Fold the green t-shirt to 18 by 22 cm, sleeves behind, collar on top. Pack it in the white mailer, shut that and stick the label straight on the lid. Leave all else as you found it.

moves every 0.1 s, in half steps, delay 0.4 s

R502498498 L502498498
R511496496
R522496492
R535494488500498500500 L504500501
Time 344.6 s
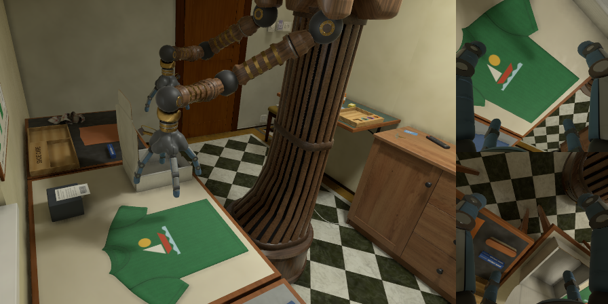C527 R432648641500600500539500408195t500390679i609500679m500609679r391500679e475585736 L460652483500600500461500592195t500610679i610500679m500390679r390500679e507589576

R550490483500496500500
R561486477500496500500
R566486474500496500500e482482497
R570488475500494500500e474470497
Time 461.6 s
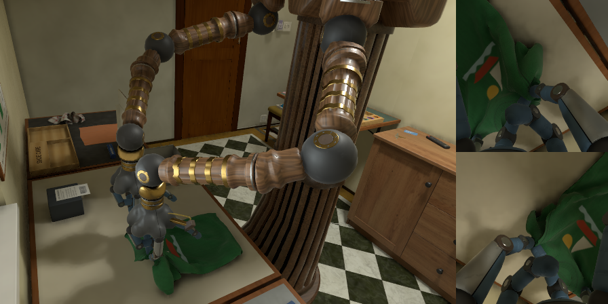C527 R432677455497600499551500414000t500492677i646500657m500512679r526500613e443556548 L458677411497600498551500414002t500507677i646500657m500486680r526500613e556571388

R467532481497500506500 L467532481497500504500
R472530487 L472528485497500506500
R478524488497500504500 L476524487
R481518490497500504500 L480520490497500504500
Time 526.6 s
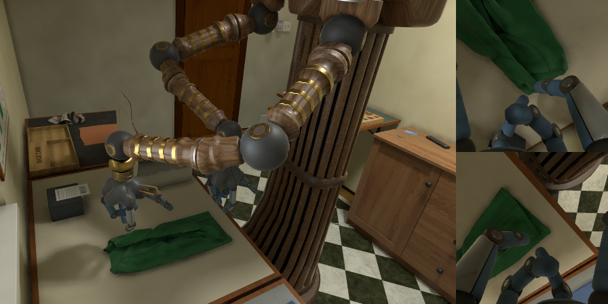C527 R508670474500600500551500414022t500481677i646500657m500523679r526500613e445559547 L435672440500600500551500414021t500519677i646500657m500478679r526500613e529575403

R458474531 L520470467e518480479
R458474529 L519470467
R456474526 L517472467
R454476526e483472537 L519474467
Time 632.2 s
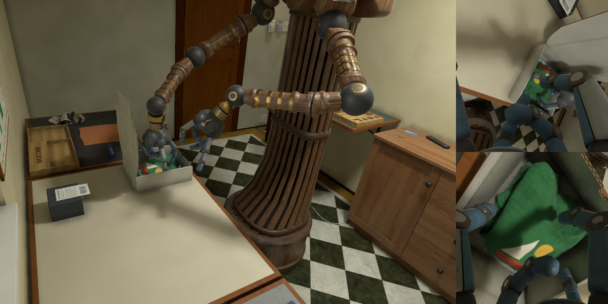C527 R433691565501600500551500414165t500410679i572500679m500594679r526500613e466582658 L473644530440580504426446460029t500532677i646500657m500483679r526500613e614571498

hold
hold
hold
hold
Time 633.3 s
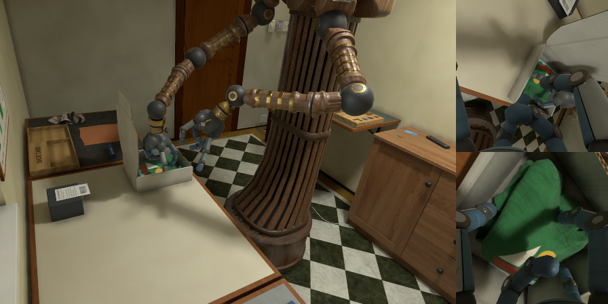C527 R433694565500600500551500414165t500410679i572500679m500595679r526500613e467583656 L473644530440580504426446460029t500532677i646500657m500483679r526500613e614571498

R502510502502500500500
R501508504
R502506502
R502508502
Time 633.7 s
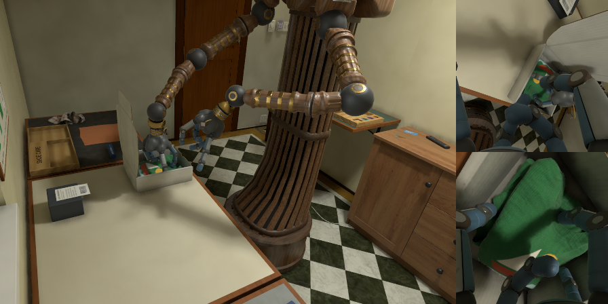C527 R433697565500600500551500414165t500410679i572500679m500595679r526500613e468583655 L473644530440580504426446460029t500532677i646500657m500483679r526500613e614571498

hold
R501498504500500500500
R504498503498500502500
R502500502497500504500
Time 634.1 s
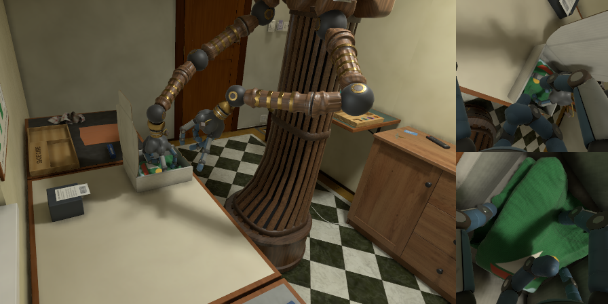C527 R433698565501600501551501414165t500410679i573500678m500594679r526500613e470583652 L473644530440580504426446460029t500532677i646500657m500483679r526500613e614571498

hold
hold
hold
R503502505497500504500
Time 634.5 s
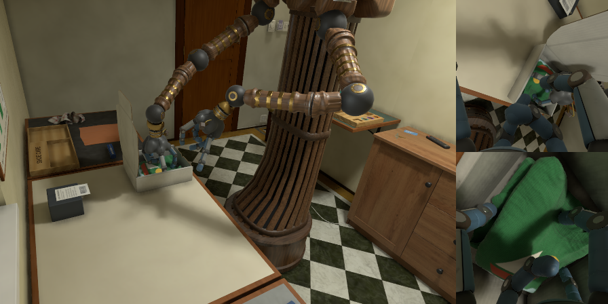C527 R433698565501600501551500414165t500410679i573500678m500594679r526500613e469583653 L473644530440580504426446460029t500532677i646500657m500483679r526500613e614572498

hold
R501504506m501501500
R501506506498500502500m500501500
hold
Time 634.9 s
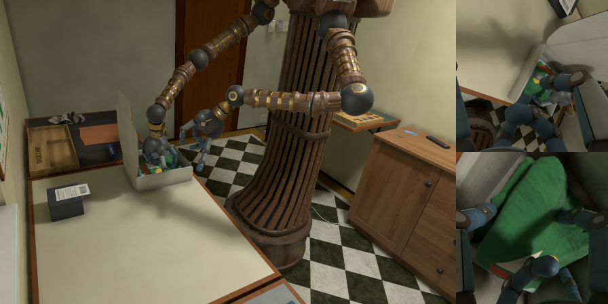C527 R433698565500600501551501414165t500410679i573500678m500594679r526500613e469584653 L473644530440580504426446460029t500532677i646500657m500483679r526500613e614571498

hold
R501506504497500504500t500519500m500495500
Rt500520500
Rt500517500m500495500
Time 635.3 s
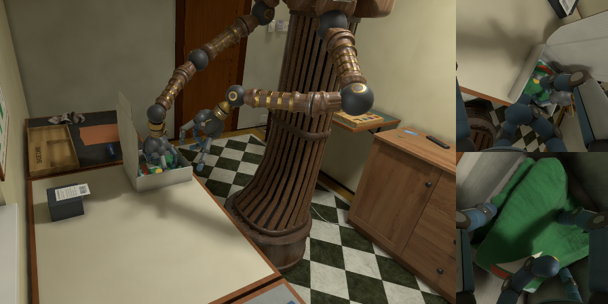C527 R433698566500600500551500414166t500410679i572501678m500595679r526500613e469584654 L473644530440580504426446460029t500532677i646500657m500483679r526500613e614571498

hold
hold
hold
hold
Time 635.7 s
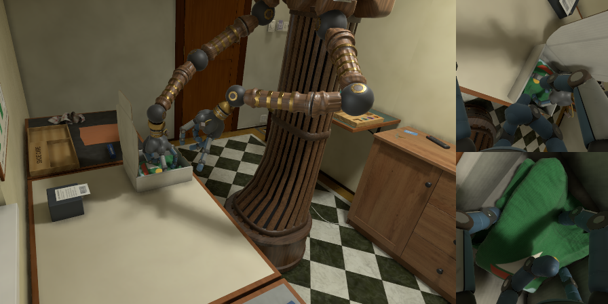C527 R433698566500600500551500414145t500427679i572501678m500591679r526500613e469584654 L473644530440580504426446460029t500532677i646500657m500483679r526500613e614571498

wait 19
Ri511499500
hold
hold
hold
hold
hold
hold
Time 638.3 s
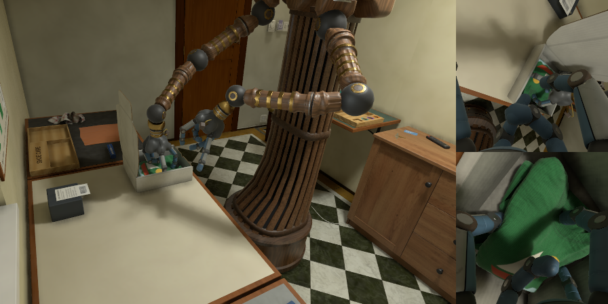C527 R433698566500600500551500414141t500430679i576501678m500590679r526500613e469584654 L473644530440580504426446460029t500532677i646500657m500483679r526500613e614571498

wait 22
R503496505
R503486505
R503470505i506500501
R501456504i505500501
R502450502i505500501
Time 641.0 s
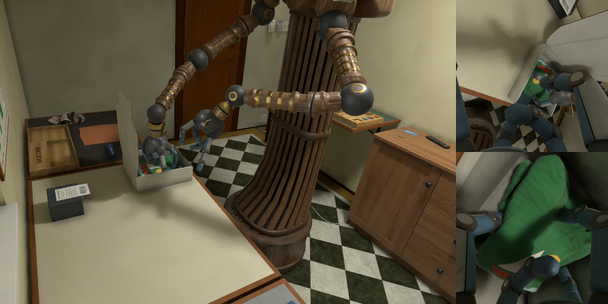C527 R433698566500600500551500414141t500430679i579500678m500590679r526500613e468584655 L473644530440580504426446460029t500532677i646500657m500483679r526500613e614571498

R502448502
R502458502
R502480502
R504496503
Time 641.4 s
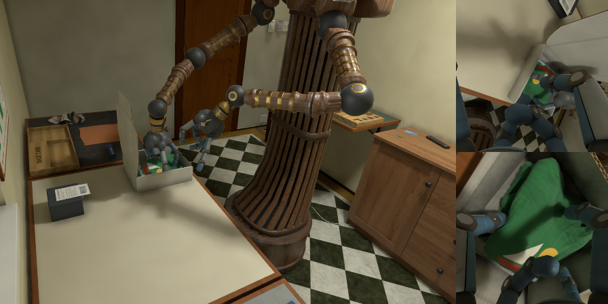C527 R433690566499600499551500414140t500430679i586500679m500590679r526500613e464582660 L473644530440580504426446460029t500532677i646500657m500483679r526500613e614571498

R501498504
hold
hold
R502498502
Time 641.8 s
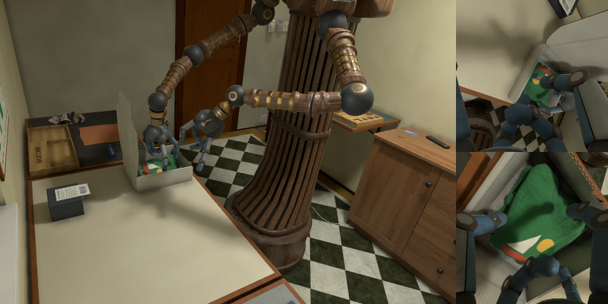C527 R433685566499600499551500414140t500430679i588500679m500590679r526500613e462581662 L473644530440580504426446460029t500532677i646500657m500483679r526500613e614571498

hold
R502492502
R501482504
R501470504
R501460504500500498500
R503456505
R503456505
